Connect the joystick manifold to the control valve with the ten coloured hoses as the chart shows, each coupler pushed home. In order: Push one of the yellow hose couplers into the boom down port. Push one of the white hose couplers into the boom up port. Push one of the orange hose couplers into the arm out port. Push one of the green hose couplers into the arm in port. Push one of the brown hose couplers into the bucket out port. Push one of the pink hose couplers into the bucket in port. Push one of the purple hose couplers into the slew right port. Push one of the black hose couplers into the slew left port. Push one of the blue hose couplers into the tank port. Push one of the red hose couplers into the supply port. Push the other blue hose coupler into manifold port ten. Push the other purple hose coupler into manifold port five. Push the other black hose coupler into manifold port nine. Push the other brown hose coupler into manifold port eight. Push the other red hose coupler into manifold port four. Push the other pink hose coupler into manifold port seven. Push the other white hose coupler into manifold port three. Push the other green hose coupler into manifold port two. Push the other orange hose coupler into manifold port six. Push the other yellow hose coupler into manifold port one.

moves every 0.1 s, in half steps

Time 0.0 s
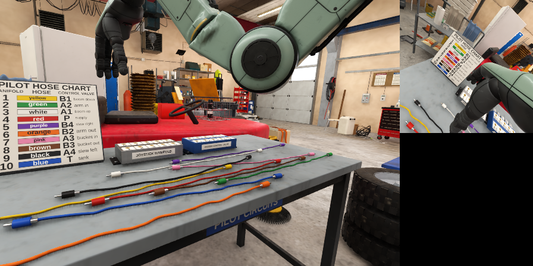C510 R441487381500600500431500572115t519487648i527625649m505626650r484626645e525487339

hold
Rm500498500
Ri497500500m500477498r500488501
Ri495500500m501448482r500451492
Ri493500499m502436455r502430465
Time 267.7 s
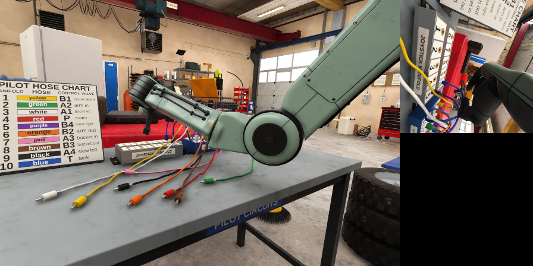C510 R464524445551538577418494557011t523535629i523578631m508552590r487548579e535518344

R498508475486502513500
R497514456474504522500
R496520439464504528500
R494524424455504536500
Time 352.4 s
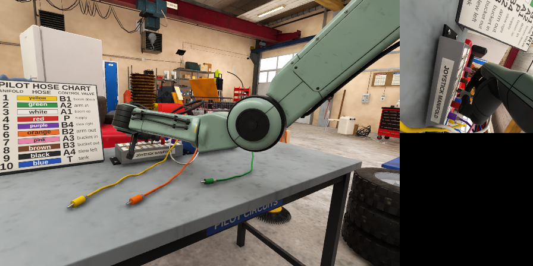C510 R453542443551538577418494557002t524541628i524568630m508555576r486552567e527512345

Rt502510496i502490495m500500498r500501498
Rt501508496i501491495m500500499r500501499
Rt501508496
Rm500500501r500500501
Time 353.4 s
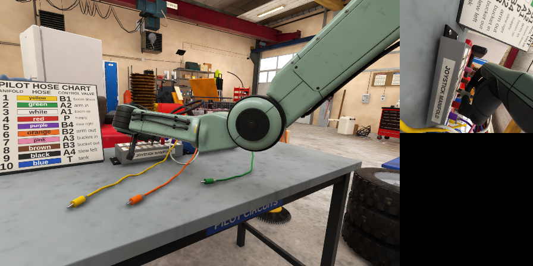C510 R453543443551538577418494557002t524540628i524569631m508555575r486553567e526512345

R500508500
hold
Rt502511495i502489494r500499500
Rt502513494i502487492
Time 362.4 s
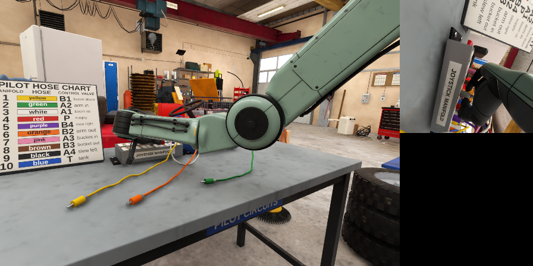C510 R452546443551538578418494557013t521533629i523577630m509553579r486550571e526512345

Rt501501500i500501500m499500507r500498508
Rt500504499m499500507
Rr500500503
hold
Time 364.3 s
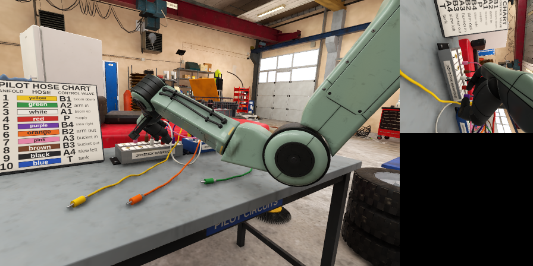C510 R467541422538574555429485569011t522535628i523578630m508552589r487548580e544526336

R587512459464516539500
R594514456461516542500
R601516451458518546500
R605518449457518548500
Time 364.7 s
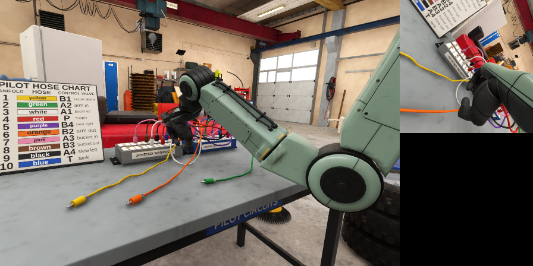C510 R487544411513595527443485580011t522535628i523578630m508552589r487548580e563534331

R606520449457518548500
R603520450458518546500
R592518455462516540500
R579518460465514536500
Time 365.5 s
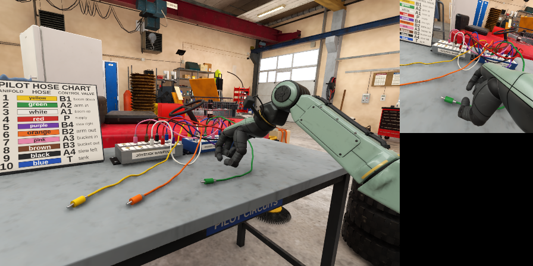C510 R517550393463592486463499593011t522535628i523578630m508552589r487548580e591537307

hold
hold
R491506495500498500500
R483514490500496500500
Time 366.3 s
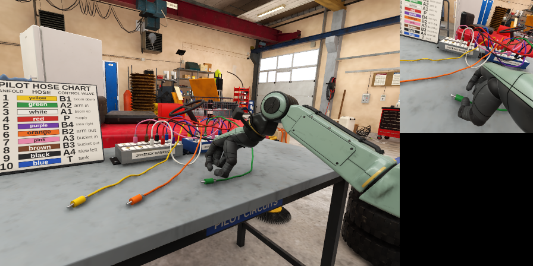C510 R508558388465592484459500591011t522535628i523578630m508552589r487548580e593537307

R489532494
R497526499
R500518500
R500512500
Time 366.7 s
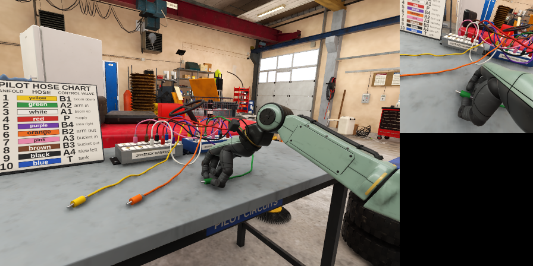C510 R507564388465592483458500591011t522535628i523578630m508552589r487548580e594537306

R500506500
hold
Rt500499501
hold
Rt500501501i500499500
Rt500504501i500495501
Ri500495500
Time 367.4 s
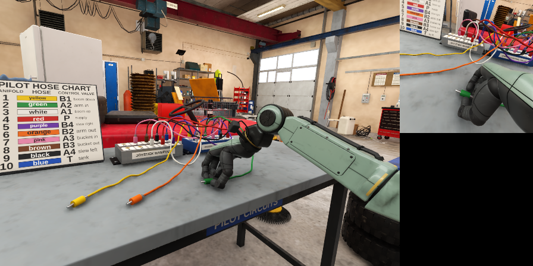C510 R507565388465592483458500591009t522536628i523577631m508552589r487548580e594537305

Ri501495500
Ri501495500
Rt500501500i501495500
Rt500497500i500499500
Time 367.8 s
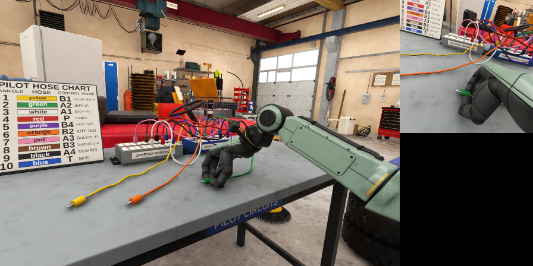C510 R507565388465592483458500591004t523539629i524571631m508552589r487548580e594537305

Rt500506497i501493496m500500498r500500498
Rt501514493i502486492m500500496r500500496
Rt502521489i504482488
Rt502519490i504483489m500500496r500500496
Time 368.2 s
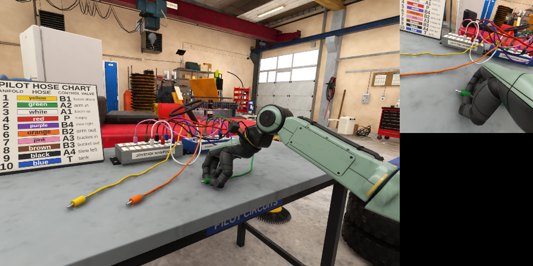C510 R507565388465592483458500591001t523541627i525569629m508552586r487548577e594537305

Rt502517493i503484492m500500496r500500497
Rt501512496i502488495r500500497
Rt501508498i501492497m500500496r500501497
Rt501510496i501489494m500500496r500501497
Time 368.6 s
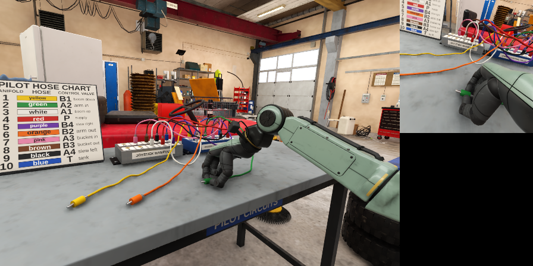C510 R507565388465592484458500591001t522541628i524569630m508553582r487549573e594537305

Rt502513494i503487493r500501497
Rt502515493i503485491m500500497r500501497
Rt502517492i503483490m500501497r500501497
Rt503519490i502481488r500501498
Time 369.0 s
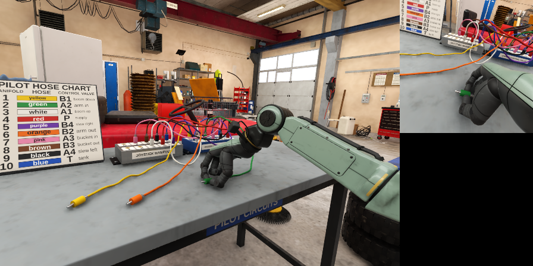C510 R507565388465592484458500591001t522541627i527569630m508553577r487550569e594537305

Rt503520490r500502499
Ri502481488
hold
R500498500
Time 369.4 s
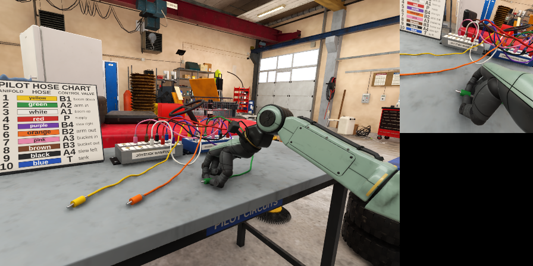C510 R507565388465592484458500591001t522541627i525568630m508554576r487552568e594537305

R500490500
R494476502504500498500t503519491i503482489m500501499r500500499
R482460510508496494500t503515493i502486491
R465448521518490486500t503511495i502489494m500501498r500501498
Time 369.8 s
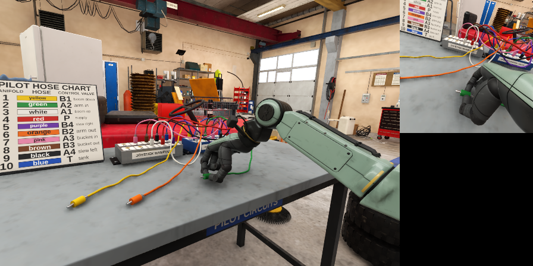C510 R505560389467593486457498590001t522541628i525569630m508554575r487552567e592537308

R440444534529484475500t503510496r500500499
R419444545541480468500t502513494i502487493m501500500
R405446553549476462500
R400448555552474459500r500500501
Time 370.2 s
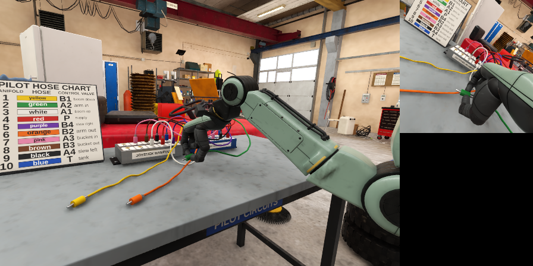C510 R490548399490599512442485580002t523541628i524569630m509555575r487552566e576537324

R400450555552474459500t502515493i503485491
R400452555553472460500t503517492i504483490
R400454557553472460500t503519490i504481488
R403458558555472460500t503520490i502480487
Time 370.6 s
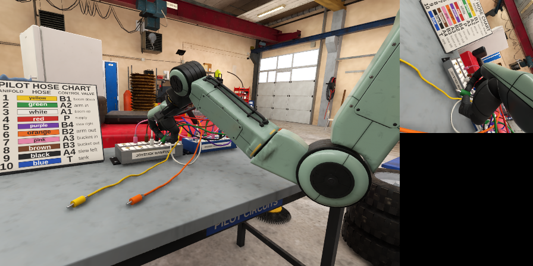C510 R468536414515586550421480558002t523541628i524569630m509555575r487552567e554530333

R403460558555472460500
R407464557553472460500i504481488
R417474556548474465500
R435496551540478472500
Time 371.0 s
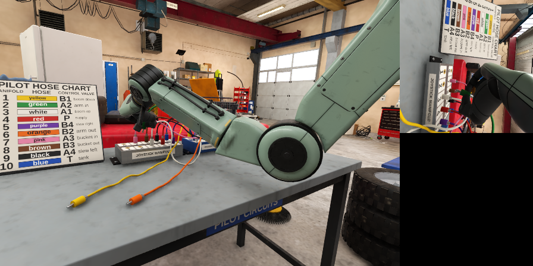C510 R448527428524553581407489535001t523541628i525569630m509555575r487552567e538522338

R456526545529484481500
R478550535517488489500
R496560526507494495500
R505558517
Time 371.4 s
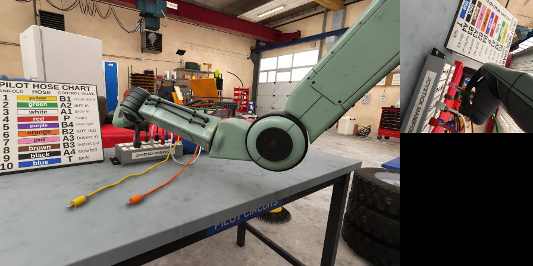C510 R441534436522538590404495526001t523541628i525569630m509555575r487552567e535520341

R506540508501498502500
R503522503t503518491
Rt502514494i503485491r500500499
Rt501510496i502489494m499500499
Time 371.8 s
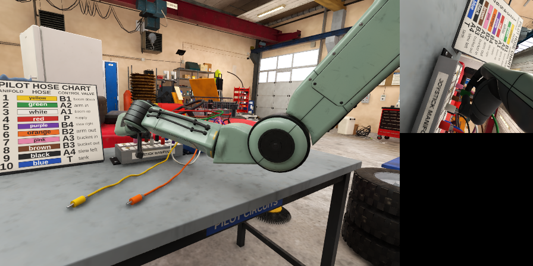C510 R442540437522537590403494525002t524541628i524569630m509555575r487552567e536520341

Rt501508497i502491495
hold
Rm500500501r500500501
hold
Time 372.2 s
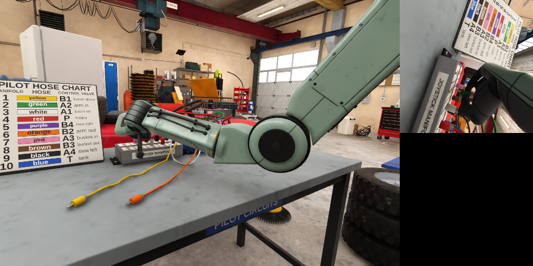C510 R442540437521538590403494525002t524540628i525569631m508555574r487552566e536520341

hold
hold
hold
R501506502
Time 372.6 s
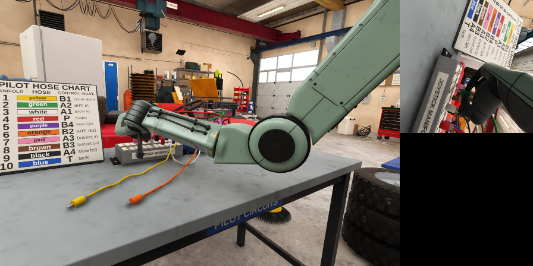C510 R442540437521538590403494525002t524540628i525569631m508555575r487552567e536520341

R502512504
R502516504
R503516501
R502514499
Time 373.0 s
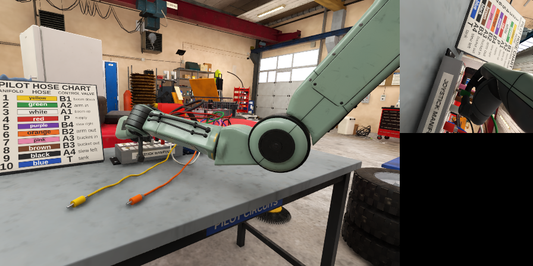C510 R442543438521538590403494525002t524540628i525569631m508555575r487552567e536521341

R500510500
R500508500t501510496i502490494
Rt501512495i502487493
Rt502514494i503485491
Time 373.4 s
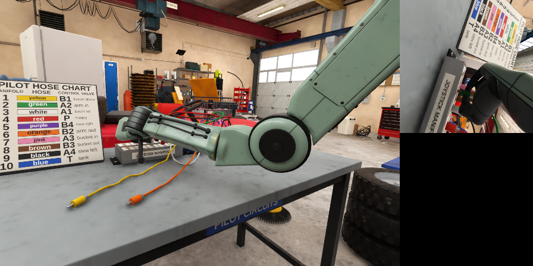C510 R442544438521537590403494525002t523541628i524569630m508555575r487552567e536520341

Rt503516493i504484490
R500506500t503520490i504480487
R500512500501500502500t504521489i505479486
R502518499500500506500t504522489i505478486
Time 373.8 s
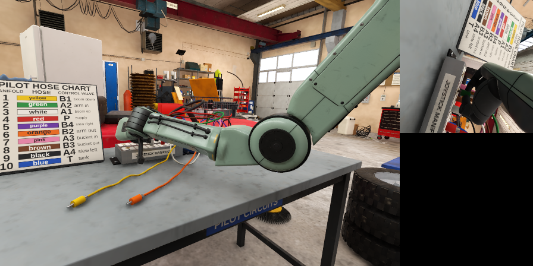C510 R442544438521537590404493525001t522541628i525569630m508555575r487552567e536520341

R502520499501500508500
R503520501501500508500
R503524501501500508500
R503528501500500506500
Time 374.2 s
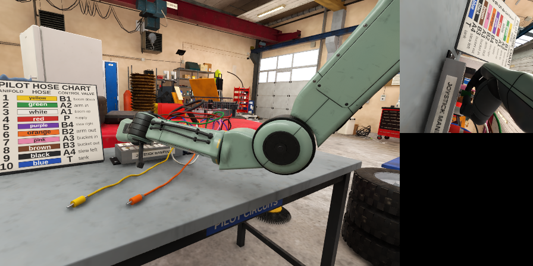C510 R442545438518538591404485525001t521541628i524569630m508555575r487552567e538521340

R503530503502500504500
R505532502501500502500t505522488
R505534502500500500500
R506534504
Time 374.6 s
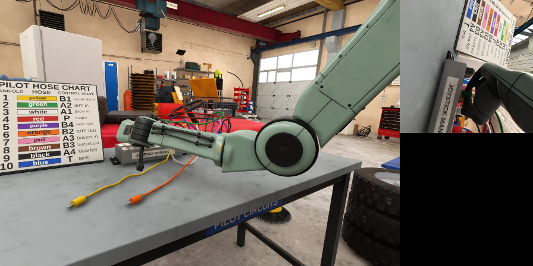C510 R442546438516537591405481524001t518542627i524569630m508555575r487552567e538522340

R506532504
hold
hold
R504530500
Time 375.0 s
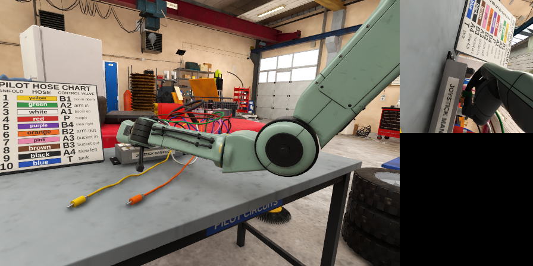C510 R442546437516537591405481524000t517542627i524569630m508555575r487552567e538522340

R504532500
hold
hold
hold
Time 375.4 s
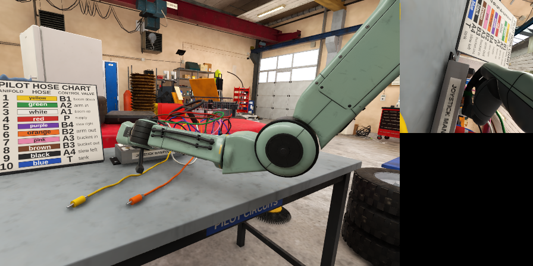C510 R442547437516537591405481525000t517542627i524569630m508555575r487552567e539522340

R503518503498500494500
R502512504496500491500
R502502504496502486500
R502494504498502486500
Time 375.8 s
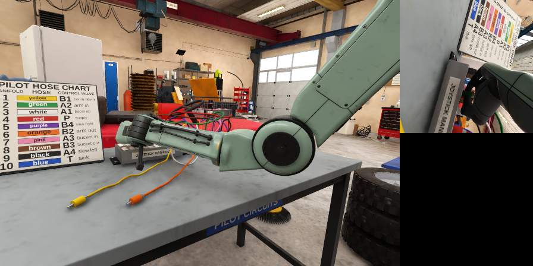C510 R442547437519538590404488525001t519542627i524569630m508555575r487552567e538522340

R500490504499500487500
R499486503498500490500
R501486502498500494500
hold
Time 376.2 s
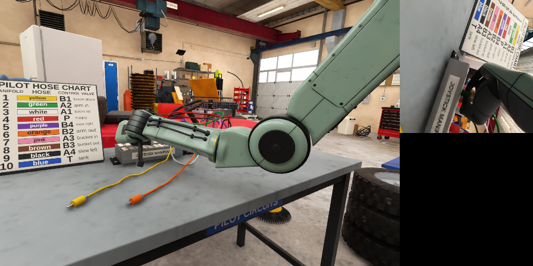C510 R442546437522538590403495525001t521542628i524568630m508555575r487552567e536521341

hold
Rt502517491i503483490
Rt500506497i501494497
Rt500499500i499500500
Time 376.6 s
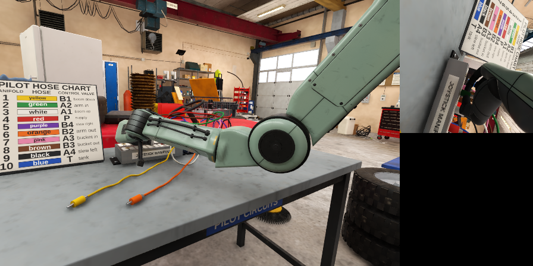C510 R442546437522538590403495525002t522541628i526569631m508555575r487552567e536521341

Ri499500500
Rt499500500i499501500
Rt499500499
Rt499498499i499502499
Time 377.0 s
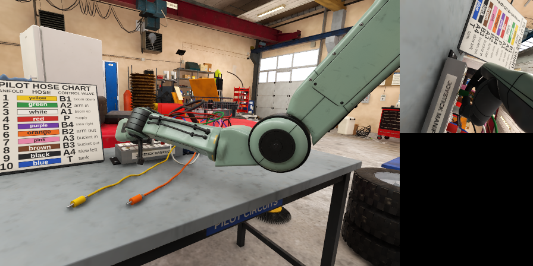C510 R442545438521538590403494525005t522538628i524571631m508555575r487552567e536520341

Rt499494501i499508499m500499504r500498503
Rt500493501i499509499m500499507r500498506
Rt500496501i499505500m500500507r500499507
Rt501501500m500500507r500499507
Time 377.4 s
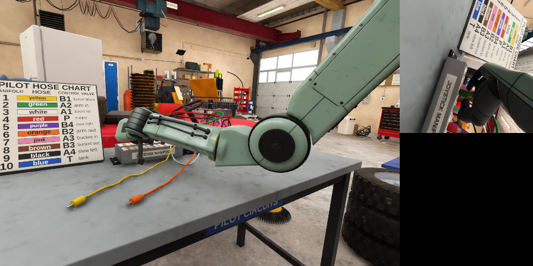C510 R442545438521538590403494525015t521532629i523579630m508554582r487550574e536520341

Rt501503500m500500506r500499506
Rm500499506r500498505
Rm500499504
hold
hold
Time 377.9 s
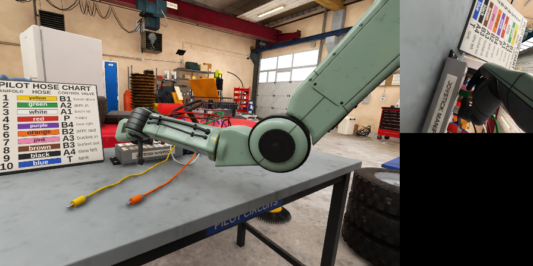C510 R442545438521538590403495525011t522535629i523578630m508552589r487548579e536520341

R498494494
R497488484
R496478469498500501500
R498470453493502503500
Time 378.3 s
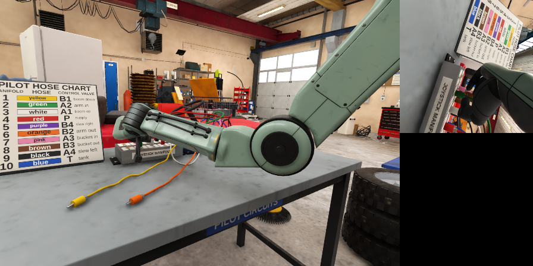C510 R441541432521539589403494525011t522535629i523578630m508552589r487548579e537521339

R507468439480504509500
R519478427465506515500
R531492420450508521500
R540506416441510525500
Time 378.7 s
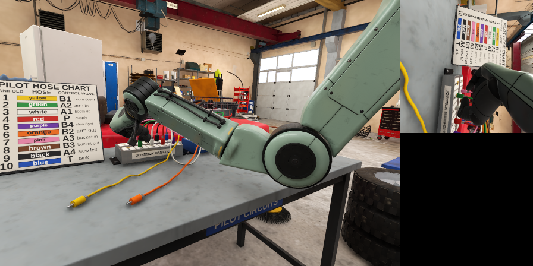C510 R446539415517567573406490532011t522535629i523578630m508552589r487548579e541525335

R547514415435512527500
R549518414433512526500
R549520416433512526500
R549522416431510527500
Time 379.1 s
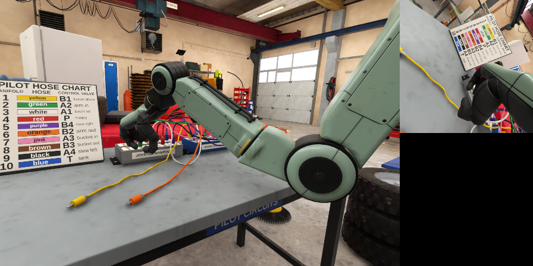C510 R456544394503595531411489544011t522535629i523578630m508552589r487548579e550529333

R549522416431510527500
R548522419433512526500
R546522424437510525500
R541522433444508521500
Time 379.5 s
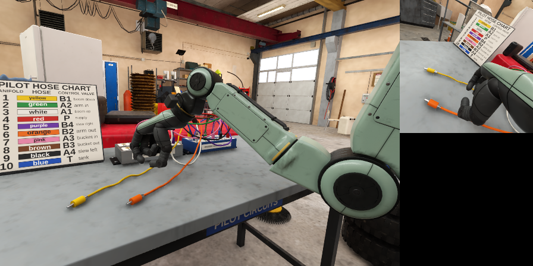C510 R465549374484597484416495554011t522535629i523578630m508552589r487548579e564534329

R531518450459506515500
R519512468472504510500
R509506485484502504500
hold
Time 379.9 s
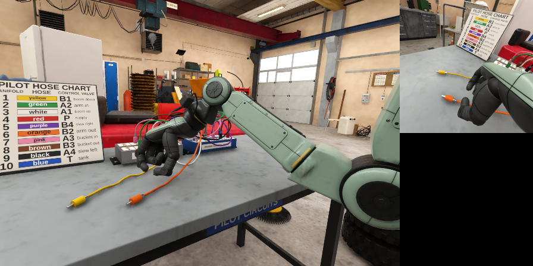C510 R469550367477592468418499557011t522535629i523578630m508552589r487548579e572536326

hold
R494508492
R488516481500496500500
R479528472500492500500
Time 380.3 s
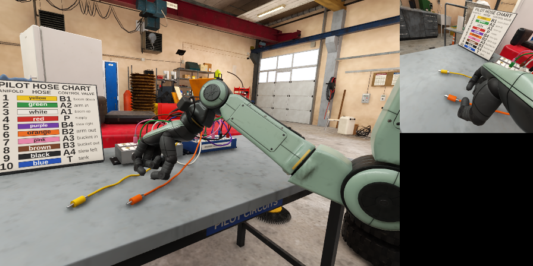C510 R467553365478592468416500555011t522535629i523578630m508552589r487548579e572536325

R474536465500492500500
R478538468500494500500
R484536477500496500500
R493532488
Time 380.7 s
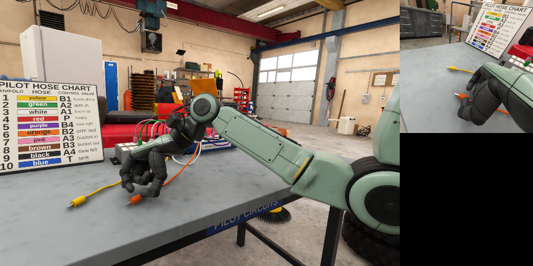C510 R462561358480592466414500551011t522535629i523578630m508552589r487548579e572536324

R498528496
R500520500
R500514500
hold
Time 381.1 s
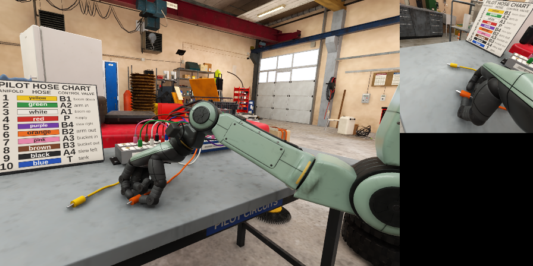C510 R462565358480592467414500551011t523535628i523578630m508552589r487548579e573536323

R502504499500498500500
Rt499501500i500498500
R500504500t500504499i501495499m500500497r500501497
Rt500508497i501492497m500500496r500500496
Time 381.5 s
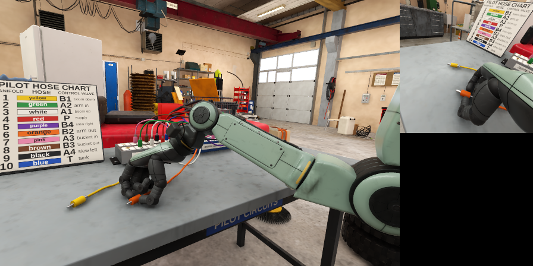C510 R462565358480592466414500551007t523537627i524575630m508552588r487549578e573536323

Rt501515494i503486493
Rt502519492i504483491m500500496r500500497
Rt502515494i503486494m500500496r500500497
Rt501511496i500489496m500500496r500500497
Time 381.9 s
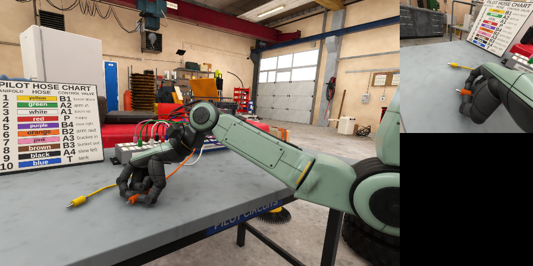C510 R462565358480592466414500551000t523543627i528571628m508552582r487549574e573536323

Rt501509496i497491497m500500496r500501497
Rt502511494i500489495m500500496r500501497
Rt503514493i502487493r500501497
Rt503516491i503485491m500501497r500501497
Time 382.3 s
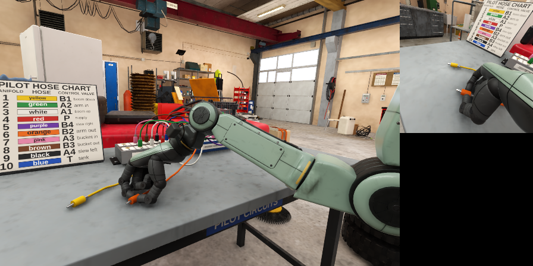C510 R462565358480592466414500551000t523543627i526571629m508553578r487550570e573536323

Rt503517491i502484491
Rt503519490i501482491m500501498r500501498
Ri497482491r500502499
hold
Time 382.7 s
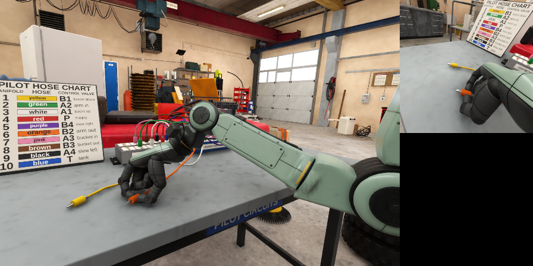C510 R462565358480592466414500551000t522543627i526570629m508554576r487552568e573536323

hold
Rt505520489
R500502500
R500494500
